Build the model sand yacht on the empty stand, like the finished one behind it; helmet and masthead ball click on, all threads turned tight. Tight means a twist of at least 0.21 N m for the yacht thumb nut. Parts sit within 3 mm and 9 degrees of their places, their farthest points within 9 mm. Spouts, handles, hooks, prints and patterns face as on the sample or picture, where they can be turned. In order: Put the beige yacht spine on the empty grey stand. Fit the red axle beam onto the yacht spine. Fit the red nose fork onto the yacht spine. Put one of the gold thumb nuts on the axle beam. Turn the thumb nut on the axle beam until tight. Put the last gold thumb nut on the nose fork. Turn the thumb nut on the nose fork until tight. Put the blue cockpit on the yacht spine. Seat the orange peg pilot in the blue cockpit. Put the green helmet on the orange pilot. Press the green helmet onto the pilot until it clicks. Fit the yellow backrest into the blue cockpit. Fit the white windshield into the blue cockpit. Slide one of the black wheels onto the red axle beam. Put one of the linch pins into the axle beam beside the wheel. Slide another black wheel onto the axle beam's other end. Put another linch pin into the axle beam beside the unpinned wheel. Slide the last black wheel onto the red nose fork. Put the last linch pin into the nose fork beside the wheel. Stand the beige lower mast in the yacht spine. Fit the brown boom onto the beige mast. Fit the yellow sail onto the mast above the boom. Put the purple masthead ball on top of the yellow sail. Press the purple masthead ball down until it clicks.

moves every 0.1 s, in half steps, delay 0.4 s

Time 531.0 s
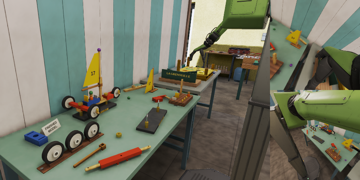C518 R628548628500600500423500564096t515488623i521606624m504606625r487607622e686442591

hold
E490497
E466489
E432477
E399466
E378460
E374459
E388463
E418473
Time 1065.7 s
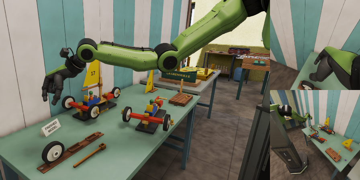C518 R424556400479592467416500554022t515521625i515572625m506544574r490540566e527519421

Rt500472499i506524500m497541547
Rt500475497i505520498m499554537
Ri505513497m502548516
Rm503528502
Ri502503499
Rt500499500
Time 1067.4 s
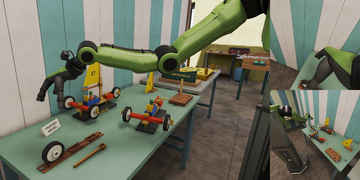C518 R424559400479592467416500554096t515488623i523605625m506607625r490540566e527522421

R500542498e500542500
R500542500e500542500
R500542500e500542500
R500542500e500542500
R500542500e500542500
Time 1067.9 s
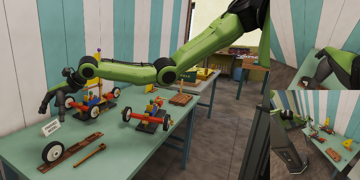C518 R424572400479592467416500554096t515488623i523605625m506607625r490540566e527534421

R500540500e500542500
R500534500e498542500
R500524498e498534500
R500510498500500500500
hold
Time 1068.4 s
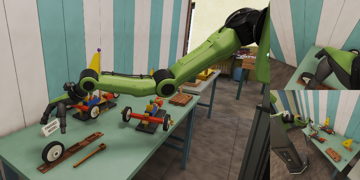C518 R424583400479592467416500554096t515488623i523605625m506607625r490540566e527545421

hold
hold
hold
Rt500504501i500495501m500495500
R500500500t500511501i500488501m500488500
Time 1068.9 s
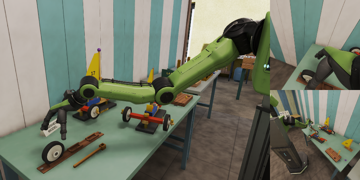C518 R424588399479592467416500554096t515488623i523605625m506607625r490540566e527552421

Rt500511501m500488500
Rt500513500i500494499m500488500
Rt500512500i500493499m500488500
Rt500512500i500490500m500488500
Rt500513500i500490500m500488500
Rt500511500i500489500m500488500
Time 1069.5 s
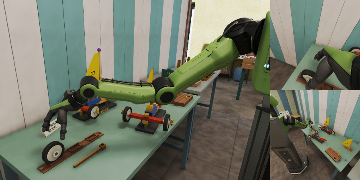C518 R424588400479592467416500554082t515497624i523593627m506596625r490540566e527552421

Rt500508500i500490500m500495500
Rt500502500i500495500m500496500
Rt500498500m500499500
R500506500t500505499i500496499m500495499
R500520500t500499500i500498500m500499500
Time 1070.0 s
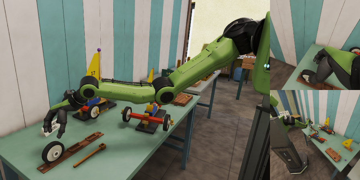C518 R424588400479592467416500554048t515516624i523580626m506578625r490540566e527552421

R502536500498500502500t500507499i500496499m500496499r500500499
R502552500t500499500i500501500m500501500r500501500
R502556500496500502500
R500548500t500498501r500500501
R502532500498500502500
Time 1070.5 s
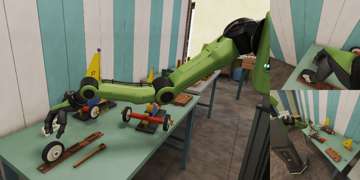C518 R424590400479592467416500554037t515520624i523572625m506572625r490540566e527552420

R500514500
hold
hold
hold
R502500502t500507499i500496500m500496500
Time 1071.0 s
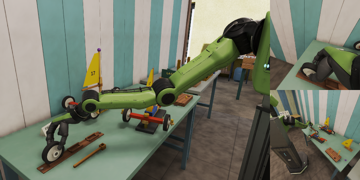C518 R424602400478591464416500554038t515520625i523573625m506573625r490540566e528553420

hold
Rt500506500i500496500m500496500
R500500500t500503500i500496500m500496500
Rt500503500i500496500m500496500
Rt500501500i500499500m500499500
Rt500507498i500497499m500498499r500500498
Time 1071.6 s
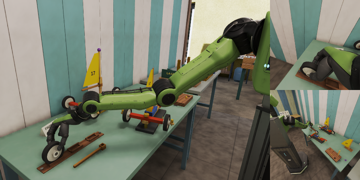C518 R424603400477591464416500554033t515523624i523571625m506571625r490540566e529553420

Rt500501500i501500500m500500501r500500499
Rt500507498i500496499m500496499r500500499
Rt501512497i499494499m500494498r500500497
Rt500501501i500497500m500496500r500500501
Rt500495502i500499501m500498501
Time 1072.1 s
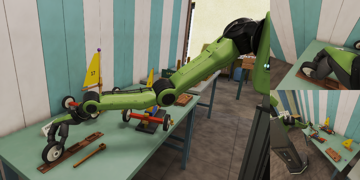C518 R424603400477591464416500554022t515529624i523566625m506566625r490540566e529553420

Rt500498500i500501500m500501500r500500502
Rt501511497i499495499m500495498r500501498
Rt500499501i500500501m500500501r500500499
Rt499495501i501500501m500502501r500500501
Rt500502499i500499499m500499499r500500501
